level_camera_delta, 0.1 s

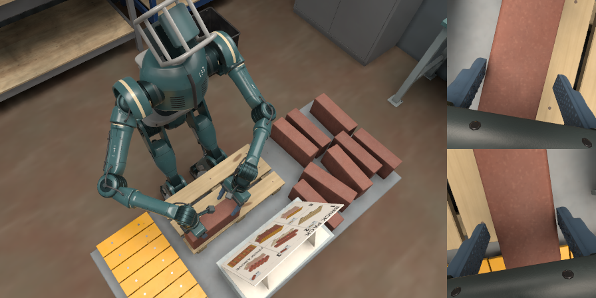R -50 1356 431, 17 98 12, 64 -1 -77, 78. L 66 1351 525, -33 90 -28, -64 0 77, 78. Base. Camera 1536, 3 86 50, 100 -4 0

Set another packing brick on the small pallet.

R506476507500489501500 L496476518500489500500 B500500500
